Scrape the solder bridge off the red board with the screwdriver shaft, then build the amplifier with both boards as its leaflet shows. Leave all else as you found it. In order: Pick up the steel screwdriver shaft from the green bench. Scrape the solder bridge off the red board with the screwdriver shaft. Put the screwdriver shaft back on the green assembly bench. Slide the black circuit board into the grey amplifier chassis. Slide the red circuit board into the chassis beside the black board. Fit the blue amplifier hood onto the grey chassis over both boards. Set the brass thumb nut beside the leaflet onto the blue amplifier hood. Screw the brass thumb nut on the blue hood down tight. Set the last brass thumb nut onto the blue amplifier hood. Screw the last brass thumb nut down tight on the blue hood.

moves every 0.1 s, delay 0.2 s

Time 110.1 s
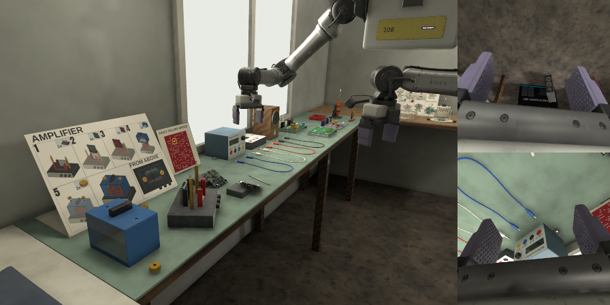C516 R517562556498600494409496460094e562516627 L605558468500600500590500544094e686513453

hold
B501500498
B503500493
B507500487
B511500480
B514500473
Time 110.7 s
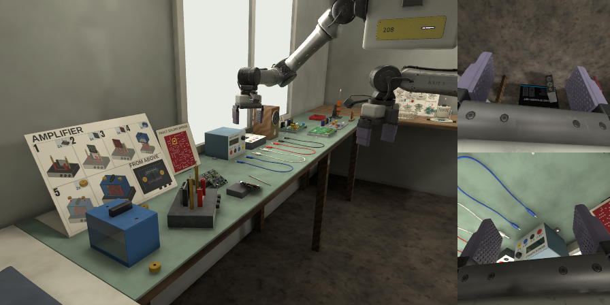C516 R516562558498600494408496462094e563516628 L603558468500600500591500542094e683513451

B517501466
B521502459
B525502453
B529503448
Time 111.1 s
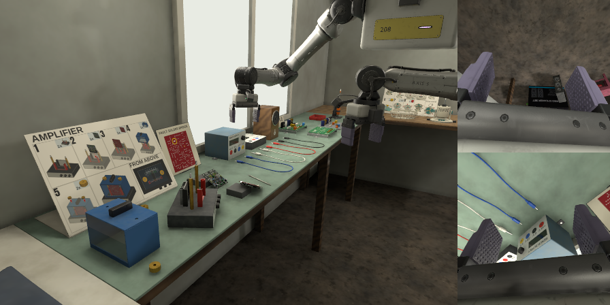C516 R513562567497600495404496471094e567516632 L591558469500600500594500533094e669513444

B533505443
B537507438
B540510434
B542513430
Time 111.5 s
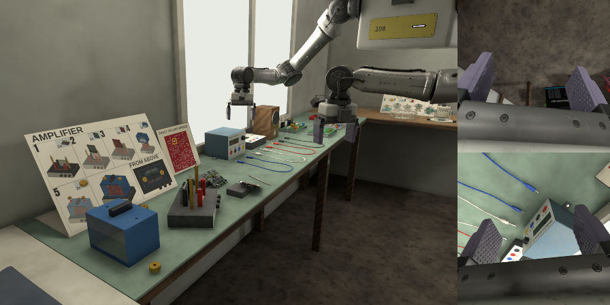C516 R509562583496600495401496490094e574516636 L566558471500600500599500514094e642513434

B544515426
B547519422
B548524420
B548527418
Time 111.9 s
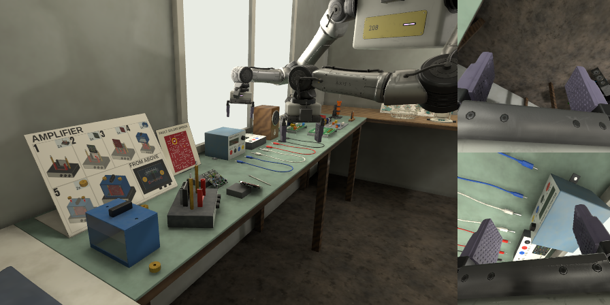C516 R510562596495600496401496510094e585516635 L544558475500600500600500494094e607513423

B548530417
B547534416
B545538415
B542541415
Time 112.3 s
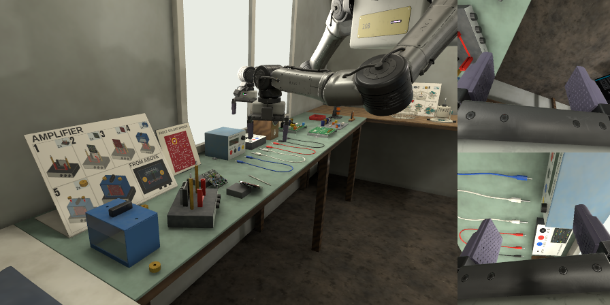C516 R520561608494600497407496537094e601516626 L519558482500600500594500466094e569513415

B538542416
B535543418
B531544420
B527544421
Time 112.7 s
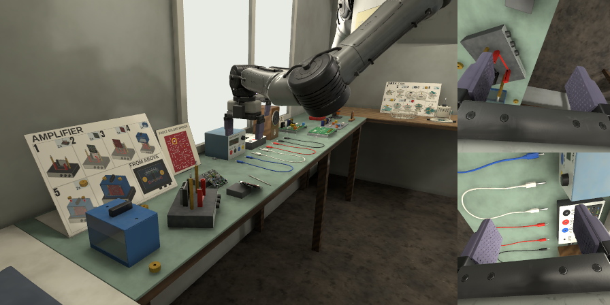C516 R535562611494600499418496557094e619516609 L506558489500600500584500447094e535513413

B523542424
B519540428
B515538433
B511536437
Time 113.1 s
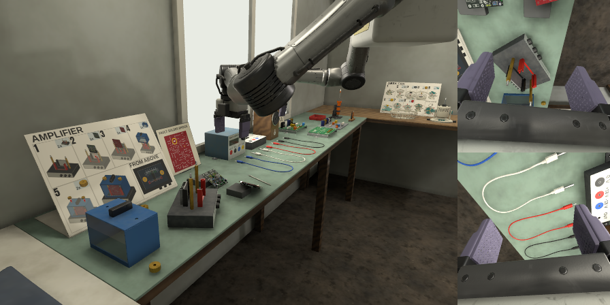C516 R557562609494600500435496576094e636516588 L498558498500600500568500427094e510513416

B509533441
B507529447
B505526452
B503522458
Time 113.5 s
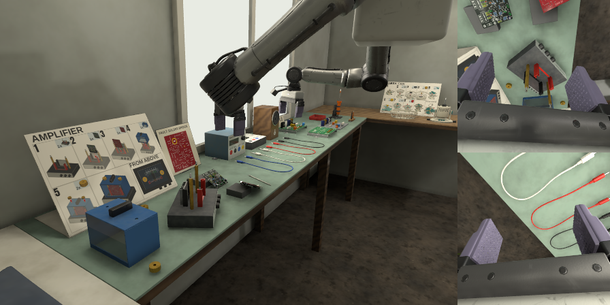C516 R575562603494600501449496586094e650516568 L497558504500600500555500416094e494513421

B502518464
B501515471
B500511478
B500508484
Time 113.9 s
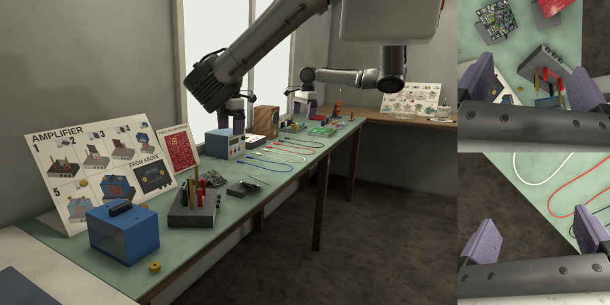C516 R586562598494600502458496591094e657516554 L499558507500600500546500411094e486513426

B500504491
hold
hold
hold
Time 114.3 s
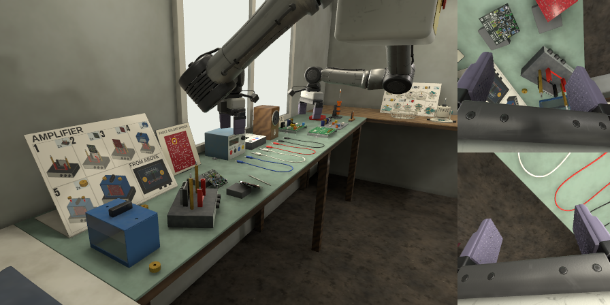C516 R589562597494600502460496592094e660516550 L500558508500600500544500410094e485513428

hold
hold
R500503500 L500503500
R500508500e500508500 L500508500e500508500
R500515500e500516500 L500515500e500516500
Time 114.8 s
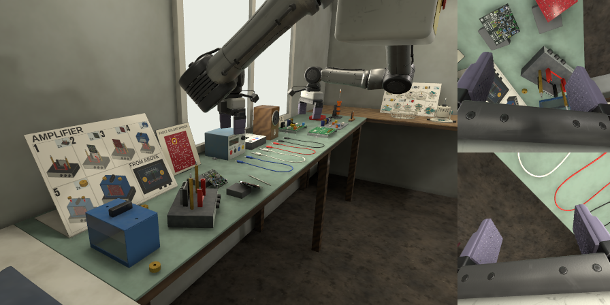C516 R589562597494600502460496592094e660516550 L500559508500600500544500410094e485513427

R500521500e500521500 L500521500e500521500
R500526500e499522499 L500526500e501522500
R500524500e500522499 L500524500e501522500
R500522499e500521499 L500522500e501521500
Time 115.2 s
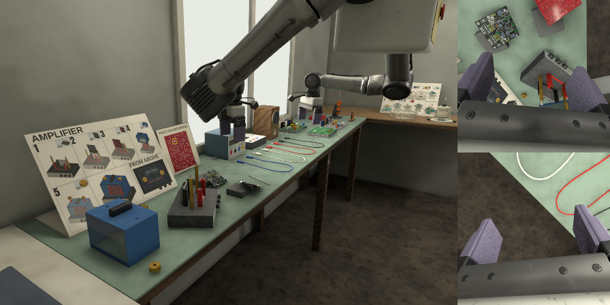C516 R589571597494600502460496592094e659524550 L500568508500600500544500410094e485521427

R500519500e500520500 L500519500e500520500
R500519500e500520500 L500519500e499520500
R500519500e501520500 L500519500e499520500
R500521500e500521500 L500521500e500521500
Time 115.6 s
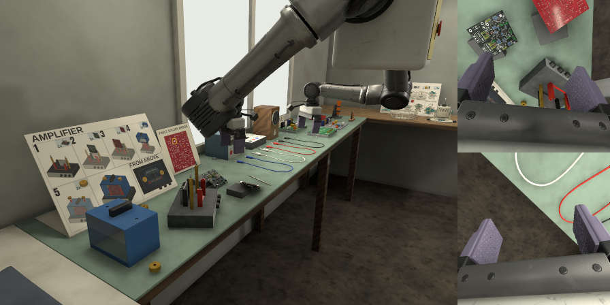C516 R589580597494600502460496592094e659533550 L500577508500600500544500410094e485530427

R500522500e500521500 L500521500e500521500
R500521500e500521500 L500521500e500521500
R500520500e500520500 L500520500e500521500
R500519500e500520500 L500519500e500520500
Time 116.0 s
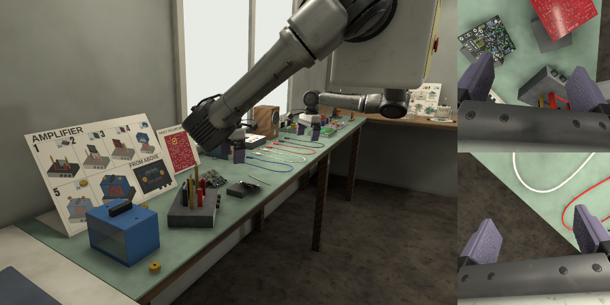C516 R589589597494600502460496592094e659542550 L500586508500600500544500410094e485539427

R500516500e501519501 L500516500e499519500
R500510500e501515502 L500510500e498515500
R500504500
hold
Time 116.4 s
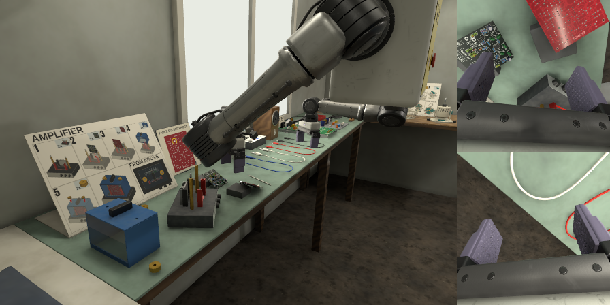C516 R589596596494600502460496592094e660550550 L500593508500600500544500410094e485547427

hold
hold
hold
R496501495500496500460 L501501499502497499500
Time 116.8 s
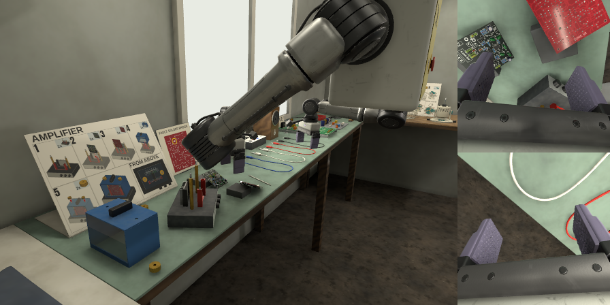C516 R589596597494600502460496592094e660550550 L500593508500600500544500410094e485547428

R491501488500492500460 L503501497504494497500
R484501477500485500460 L506500493508489495500
R477502467500478499460 L509499491512484494500
R472502461501474499460 L511500489514480492500
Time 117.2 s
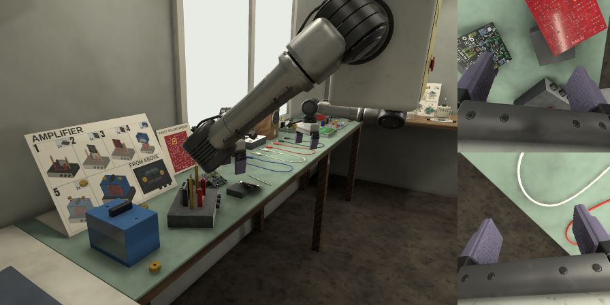C516 R585596591494600502449496586084e659551550 L501593507504600507552504415094e486550423

R471502459501472499461 L511500489516478491500
R471502458500472499500 L511499489516478491500e514518461
R470502458500472499500 L511499489516478491500e518517462
R470502458500472499500 L510498490515479491500e530523464
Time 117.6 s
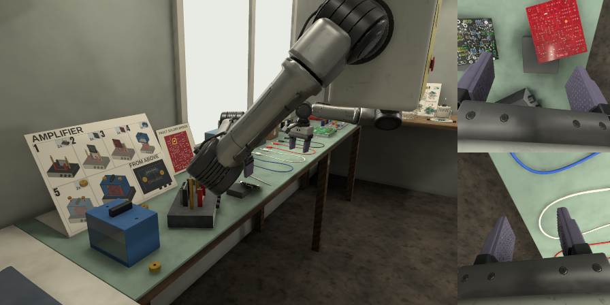C516 R571597572496600501416496554043e653553552 L507592502510593535579513441094e491558407

R470502459500472500500 L509499491513482492500e540527469
R471502459500472499500 L507500493510487495500e536521479
R471502459500472499500 L504500496506492497500e524512488
R469502459500472500500 L500499499503496499500e512506495
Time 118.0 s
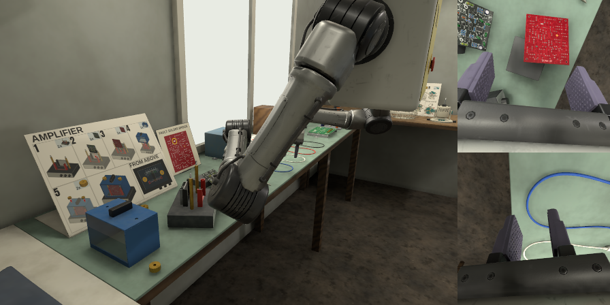C516 R558598554497600500401498514036e642557553 L510592498509584553592513464094e505568394

R469502459500472500500
R471502459501472499500
R471502460501472499500
R472502461500473499500
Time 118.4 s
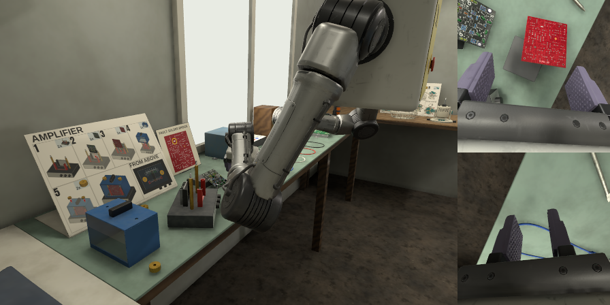C516 R547599538498600500403498477036e627562551 L510591498508584554593513466094e508569393

R474501464500476499500
R481501473500482499500
R488501484500489500500
R495501493500495500500
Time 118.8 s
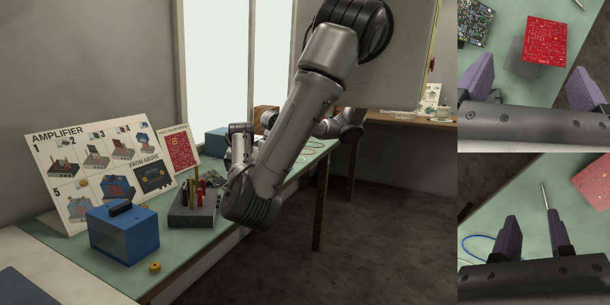C516 R536600523500600500417500445036e613565548 L510592498508584554593513466094e508569393

hold
hold
hold
R498503503
R496507507
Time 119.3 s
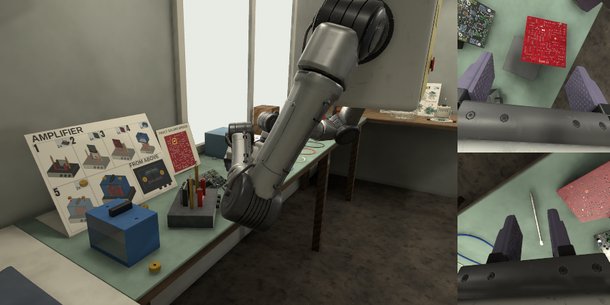C516 R534600521500600500419500441036e611565547 L510592498508584554593513466094e508569393

R492514513
R489520518
R489522517
R492521514
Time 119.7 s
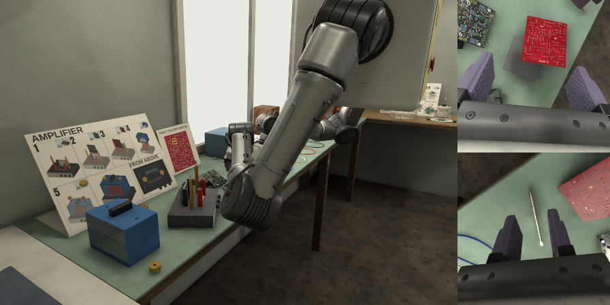C516 R532604525500600500419500441036e610565548 L510592498508584554593513466094e508569393

R496519507
R499516502
R500511499e500500500
R500505500
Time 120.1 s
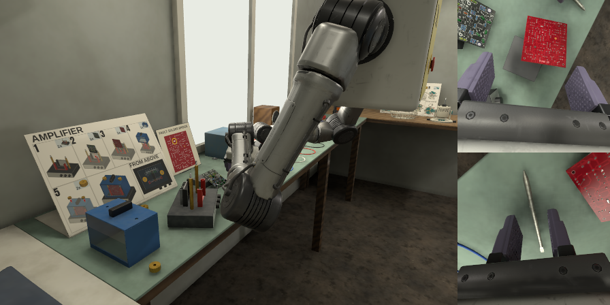C516 R529614530500600500419500441036e609565547 L510592498508584554593513466094e508569393

R500505500500501500500
R500505500500501500465
hold
hold
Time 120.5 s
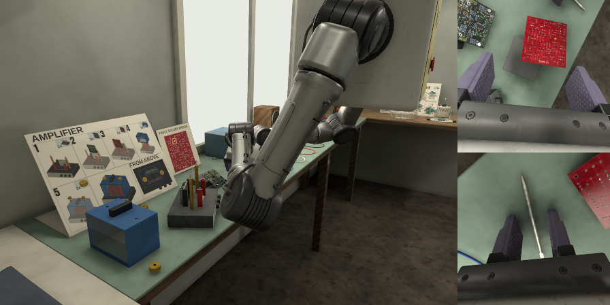C516 R529614530500600500419500441036e608565547 L510592498508584554593513466094e508569393

hold
hold
hold
hold
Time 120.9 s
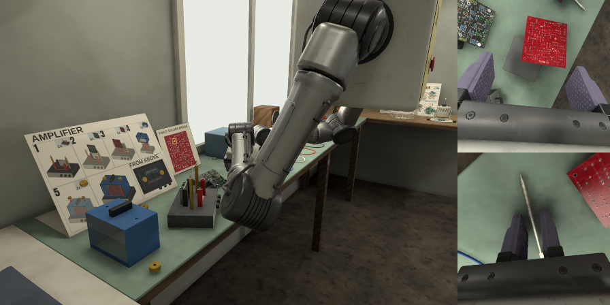C516 R528614530500600500419500442011e608565548 L510592498508584554593513466094e508569393

hold
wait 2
R501493499
R501482500
R499473502498503499500
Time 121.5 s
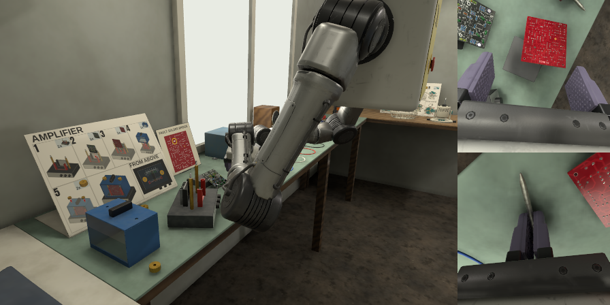C516 R529612530500600500419500442005e609565548 L510592498508584554593513466094e508569393

R498472505496507497500
R496478506492514495500
R496484506490520494500
R496488507488522493500e492499500
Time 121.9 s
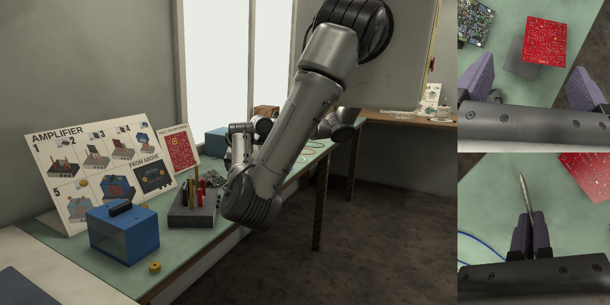C516 R528603532503600493413500451005e607564549 L510591498508584554593513466094e508569393

R496489508488522492500e492493509 L501500501
R495488509488523492500e492488515 L505500509e511506510
R494488509488523492500e494486517 L511500517e522511520
R495488509488523493500e496489514 L517501524e531514528
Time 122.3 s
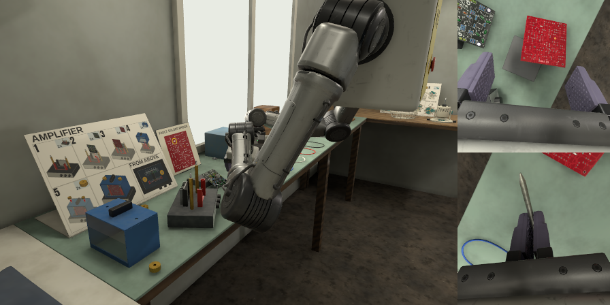C516 R526597535509596473402504483005e603562552 L511591499508584554593513466094e509570394

R495488509488523493500e498491511 L518500526e535514531
R494488508487523493500e499492510 L514500520e529509525
R493488508487523493500e500496505 L508500513e518505515
R492487508488522493500 L503500505e509502507
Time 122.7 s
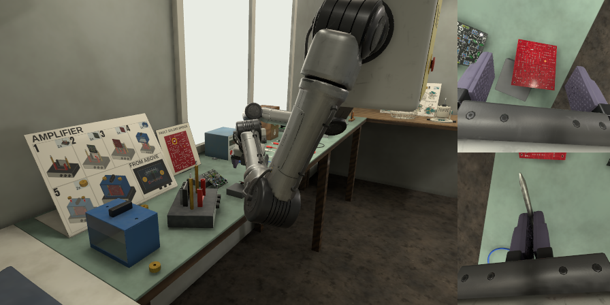C516 R523591539505587451403517520005e602557557 L518592510509584554593513466094e522575406

R493488507488522492500
R493488508488523492500
R493488509488523493500
R493488510488523493500
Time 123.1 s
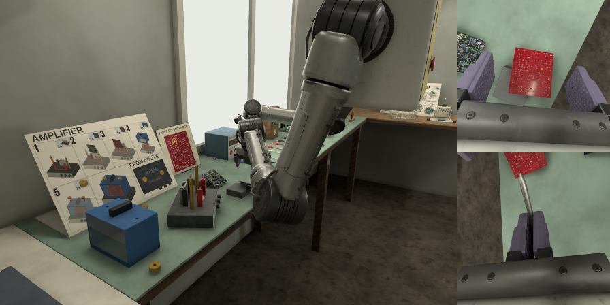C516 R520586542497578437416531543005e602558557 L518592510508584554593513466094e525576407

R493488509488523493500
R492488509488522493500
R492488510488522493500
R492488510488522493500
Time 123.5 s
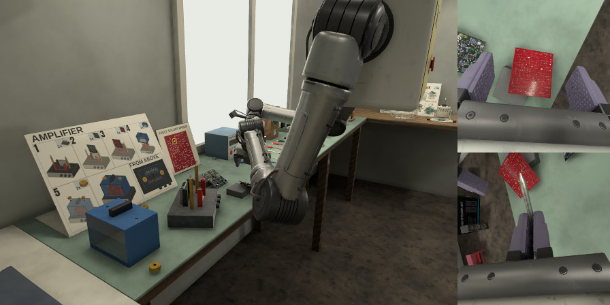C516 R517581546481566428438549561005e604559555 L519592510508584554593513466094e525576407

R493489509489520493500
R495492506492515495500
R496495504495510497500
R498497502
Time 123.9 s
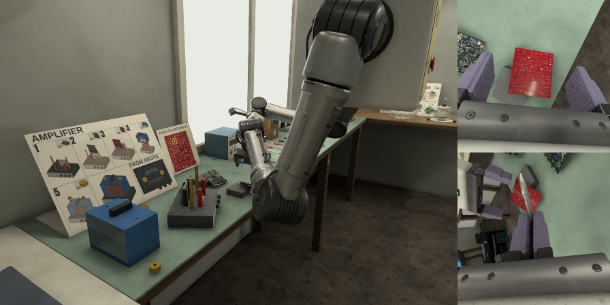C516 R514577550465557426463564567005e605561553 L518592510508584554593513466094e525576407

R499499501499501500500
hold
hold
L501511502
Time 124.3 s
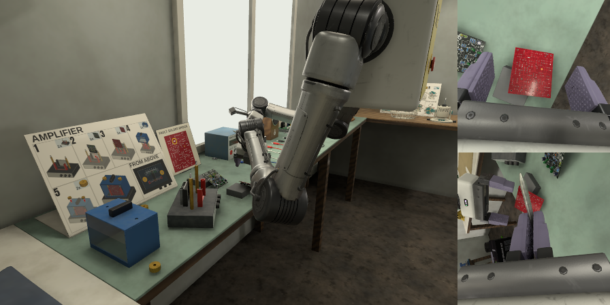C516 R514576551463556426466566567005e605561553 L518592510508584554593513466094e525576407

L503521505
L503526505499501499500
L501525502
L498521498
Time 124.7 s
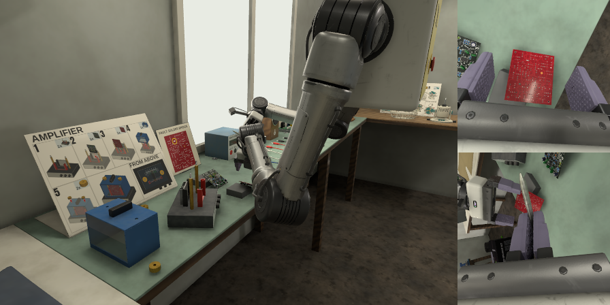C516 R514576551463556426466566567005e605561553 L519599512509584554593512465094e527576408

L497515495
L497510496
L498506498e496499497
hold
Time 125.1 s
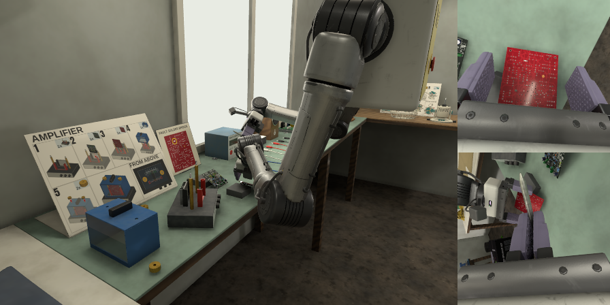C516 R514576551463556426466566567005e605561553 L518606511509584553593512465094e528577406

hold
hold
L500500500500500500460
L500500500500500500460
L500500500500500500460
